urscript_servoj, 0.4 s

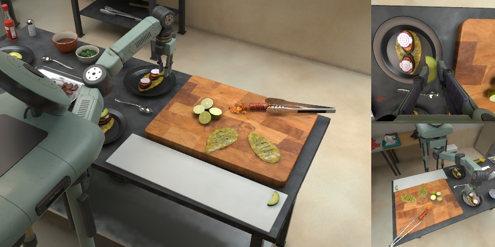R joints -25 109 82 42 83 109 -21, 878 33 109, 0 0 -100, 3 -100 0, 19. Torso joints 533. Base. Camera -512 -810 1228, 67 36 -66, 48 -88 1
servoj([-0.4397, 1.9005, 1.4329, 0.7344, 1.4427, 1.9072, -0.3701])
rq_move(215)
set_torso([0.533])
set_base([0.000, 0.000, 0.0000])

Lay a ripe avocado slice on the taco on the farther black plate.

servoj([-0.5110, 1.8894, 1.4200, 0.8078, 1.4372, 1.8895, -0.3514])
rq_move(216)
